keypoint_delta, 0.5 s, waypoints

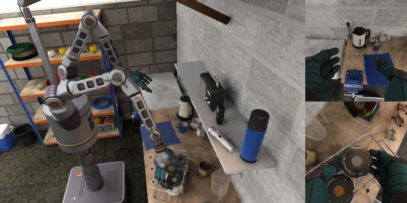R 53 1261 874, 30 86 -40, -80 0 -60, 98, tips 0 -62 231, 37 57 234, 0 64 235, -37 56 234. L -112 994 1712, 71 69 12, 15 1 -99, 126, tips 0 78 232, 37 -75 234, 0 -76 234, -37 -76 234. Camera 2273, -4 56 82, 100 7 0

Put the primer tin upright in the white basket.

R498523501490500490513501508t500522496i500490499m500483498r500492499 L499500501501499494500500503t500501500i500500500m500500500r500500500
